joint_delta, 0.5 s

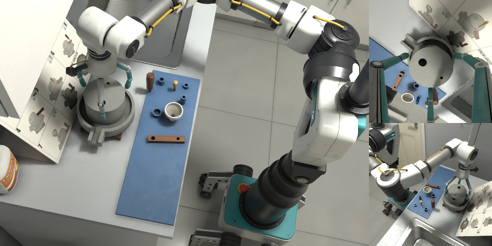R joints 98 19 -82 91 91 -98 146, 636 0 931, 0 0 -100, 26 -96 1, 133, tips 0 -73 200, 63 37 200, -63 36 199. Torso joints 268. Base. Camera 369 587 1932, 2 -49 -87, -97 -23 11

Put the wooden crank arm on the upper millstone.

R521497504491519488498499t500499500i500500500m500500500 B500500500
